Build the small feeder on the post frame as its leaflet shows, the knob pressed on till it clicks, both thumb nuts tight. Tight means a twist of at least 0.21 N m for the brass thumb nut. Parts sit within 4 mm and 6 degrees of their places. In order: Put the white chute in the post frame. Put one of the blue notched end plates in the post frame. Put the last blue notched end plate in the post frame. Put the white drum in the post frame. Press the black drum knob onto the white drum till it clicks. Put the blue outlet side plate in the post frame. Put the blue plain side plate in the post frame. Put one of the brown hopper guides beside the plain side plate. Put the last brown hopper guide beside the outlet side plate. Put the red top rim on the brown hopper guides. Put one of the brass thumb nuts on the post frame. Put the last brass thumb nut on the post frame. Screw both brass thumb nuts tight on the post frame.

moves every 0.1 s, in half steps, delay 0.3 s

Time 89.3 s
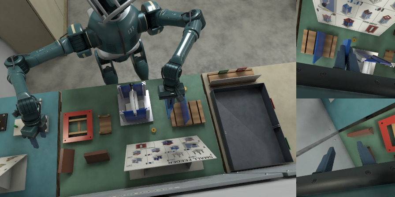C570 R376733285490585449510552585052e343712372 L525722326505593463401499485006e553683415

L371462521
L368476521501500499500
L369492520
L372508517500500500500
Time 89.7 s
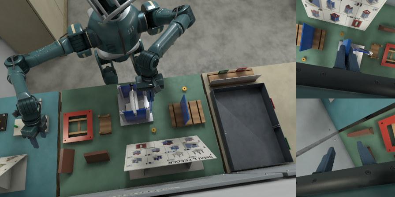C570 R376733285490585449510552585052e343712372 L501710330505593463401500485006e539675413

L391522513
L414534508e442500489
L449542504
L480542502
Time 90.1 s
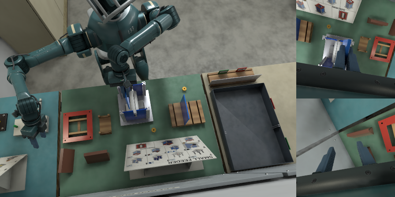C570 R376734285490585449510552585052e343712372 L474709334506593463401500485006e522672409

L499526501
hold
hold
L500500500
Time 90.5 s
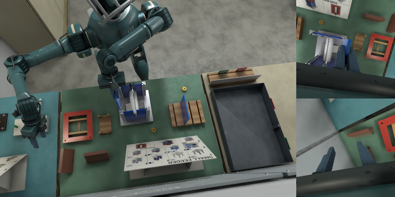C570 R376733285490585449510552585052e343712372 L464717334506593462401500485006e514672407

hold
L503504500500498500500
L503508500500496500500
L503510500
L500512500
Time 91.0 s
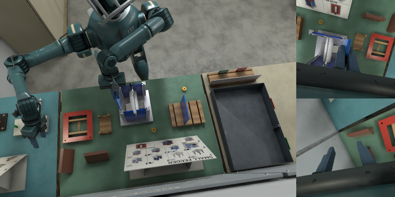C570 R376734285490585449510552585052e343712372 L465718334506593463401500485006e515673407

L500512500
L500510500
L501510501
L500510503
